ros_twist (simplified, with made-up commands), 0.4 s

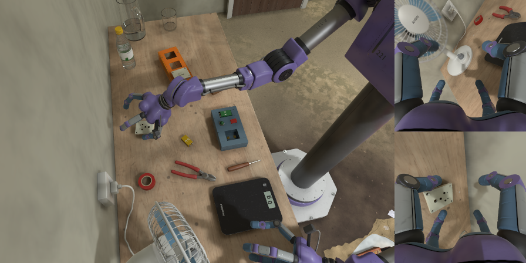R 891 -324 70, 65 -28 -71, 19 -84 50, 119, tips 0 -70 179, 69 0 178, 0 69 179, -69 0 179. L 709 278 131, 77 -57 -27, -60 -80 -1, 137, tips 0 79 179, 78 0 179, 0 -78 179, -78 0 179. Camera 884 283 947, -20 -46 -86, -92 39 0

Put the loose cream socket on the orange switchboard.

right_twist: {linear: {x: 0.002, y: -0.001, z: -0.024}, angular: {x: 0.00, y: 0.00, z: 0.00}}
right_gripper: {position: 0.109}
right_thumb: {thumb_x: 0.000, thumb_y: 0.002, thumb_z: 0.000}
right_index: {index_x: 0.002, index_y: 0.000, index_z: 0.003}
right_middle: {middle_x: 0.000, middle_y: -0.001, middle_z: 0.000}
right_ring: {ring_x: 0.001, ring_y: 0.000, ring_z: 0.000}
left_twist: {linear: {x: 0.000, y: 0.000, z: 0.000}, angular: {x: 0.00, y: 0.00, z: 0.00}}
left_gripper: {position: 0.137}
left_thumb: {thumb_x: 0.000, thumb_y: 0.000, thumb_z: 0.000}
left_index: {index_x: 0.000, index_y: 0.000, index_z: 0.000}
left_middle: {middle_x: 0.000, middle_y: 0.000, middle_z: 0.000}
left_ring: {ring_x: 0.000, ring_y: 0.000, ring_z: 0.000}
